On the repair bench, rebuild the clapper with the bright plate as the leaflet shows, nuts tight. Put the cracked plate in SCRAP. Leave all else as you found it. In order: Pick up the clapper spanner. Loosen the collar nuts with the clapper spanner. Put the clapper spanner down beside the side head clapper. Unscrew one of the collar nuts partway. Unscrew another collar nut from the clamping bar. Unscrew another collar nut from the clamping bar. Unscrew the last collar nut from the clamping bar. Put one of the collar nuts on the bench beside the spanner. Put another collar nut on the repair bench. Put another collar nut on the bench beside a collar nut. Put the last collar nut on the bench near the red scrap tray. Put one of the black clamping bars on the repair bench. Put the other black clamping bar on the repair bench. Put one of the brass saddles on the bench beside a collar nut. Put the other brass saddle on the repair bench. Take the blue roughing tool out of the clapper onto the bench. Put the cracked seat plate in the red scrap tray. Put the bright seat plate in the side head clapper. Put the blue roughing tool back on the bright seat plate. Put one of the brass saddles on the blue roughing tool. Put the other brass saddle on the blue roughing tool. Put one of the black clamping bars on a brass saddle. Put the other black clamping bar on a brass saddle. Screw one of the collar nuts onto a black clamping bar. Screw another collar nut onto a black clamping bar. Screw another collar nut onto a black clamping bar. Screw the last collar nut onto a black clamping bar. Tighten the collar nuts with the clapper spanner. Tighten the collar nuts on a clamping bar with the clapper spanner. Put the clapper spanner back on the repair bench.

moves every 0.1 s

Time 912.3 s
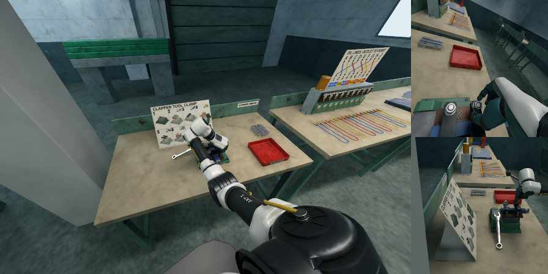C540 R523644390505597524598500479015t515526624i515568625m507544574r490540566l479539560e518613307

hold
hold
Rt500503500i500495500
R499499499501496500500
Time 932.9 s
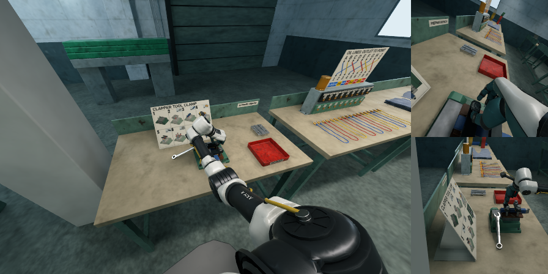C540 R519644405494597524597500523016t515525624i515568625m506544574r490540566l478539559e518610310

Rt500505500i500495500
hold
Rt500505500i500495500
Rt500504500i500495500
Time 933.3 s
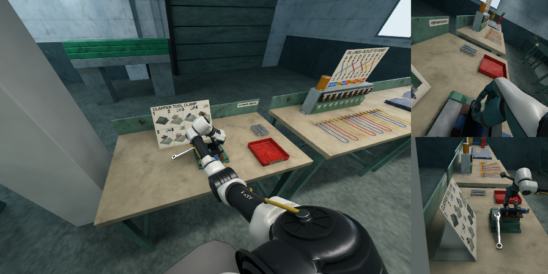C540 R519644405494597524597500523008t515530624i515564626m506544574r490540566l478539559e518610310

Rt499504500i500495500
Rt500502500i500499500
Rt500505498i501494498l501500500
Rt501511496i502488496m500500497r500500497l501500498
Rt501516495i502484494
Rt501515495m500500497r500500497l501500497
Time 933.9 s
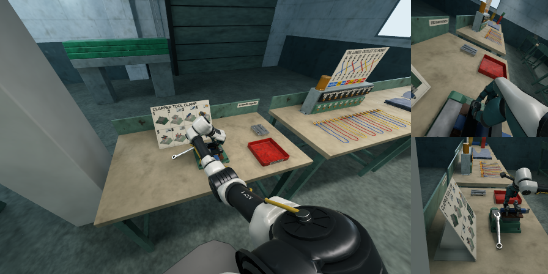C540 R519644405494597523597500523005t515532624i515561625m506544572r490540564l479539558e518610310

R500498499500492500500m500500497r500500497
R501498500499471500500t501515495m500500497l501501498
R502498500498452499500m500500497r500500497l500501498
R502497501497442498500
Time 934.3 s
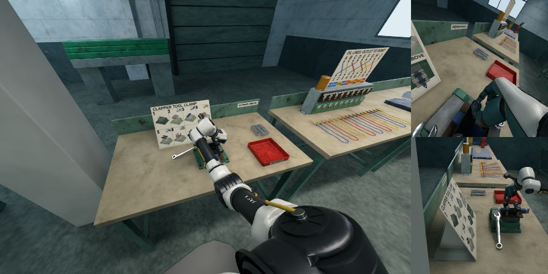C540 R519644405488597519585500553005t515532624i515561625m506544568r490540561l479540555e526616307

R501497501496441495500m500500497r500501497l500500498
R500497502495441492500
R498497501496441490500m500500497r500501498l500501498
R498497501498442489500
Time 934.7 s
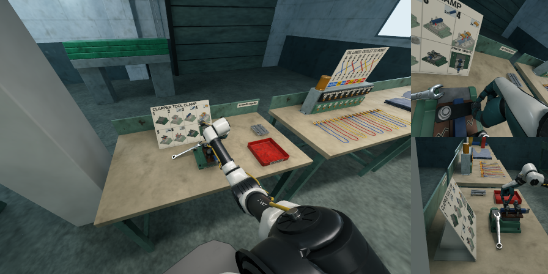C540 R518644405489599502521500598005t516532624i515561625m506544565r490541558l478540553e540618306

R497497500501443488500m500501497r500501498
R497497499503444488500
R498497498505445489500
R499498497507446491500r500502499l500501499
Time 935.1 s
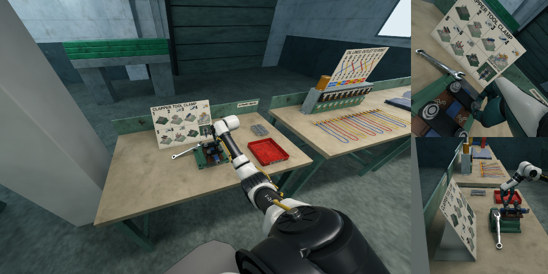C540 R518644405505600503447500585006t516532624i515561625m506545563r490542556l478541552e548614309

R499498497508447493500
R500498497508447495500
R501498497508448497500
R501497498506453499500
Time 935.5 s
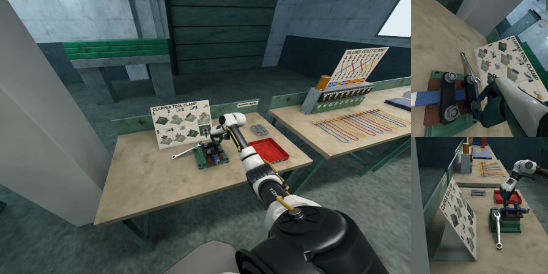C540 R518644405506598519405500530006t516532624i515561625m506545562r490544555l478542551e552607314

R501497498504460500500
R501497499502466500500
R501498499501469500500
R501497498501477500500
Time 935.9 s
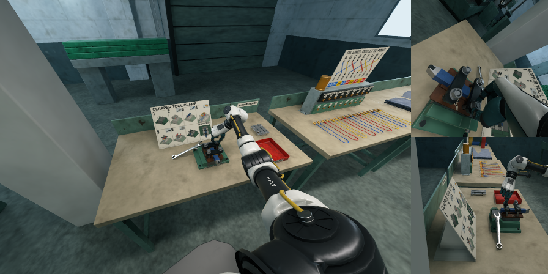C540 R518644405495597523402500481006t518533624i515561625m506545562r490544555l478542551e546596323

R500497498500488500500t498515495
hold
hold
R500497498500501500500t497514496
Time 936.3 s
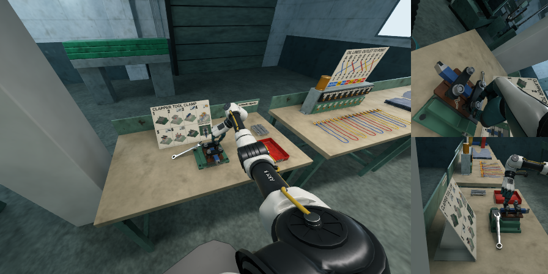C540 R518644405493597523405500470006t517533624i515561625m506545562r490544555l478542551e543591326

R500497498500505500500t499507498i501493498
R499498499500512500500t501500500i500501500
R499498499499524499500t501498500i500502500
R499498499498534499500t501496500i500504500
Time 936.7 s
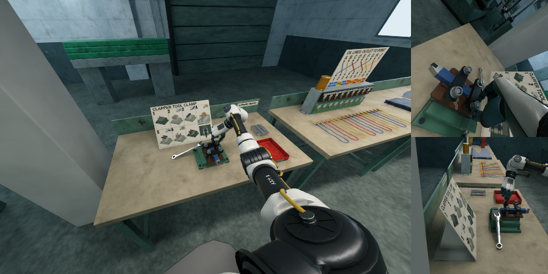C540 R518644405496597523401500485008t518531624i515563625m506545562r490544555l478542551e547598322

R498498498497541500500t500496500
R498498498495546501500
R498498499494550503500t499499500i500501500m500499502r500499502l500499501
R498498500492553505500t499499500i500501500m500498507r500498504l500498504
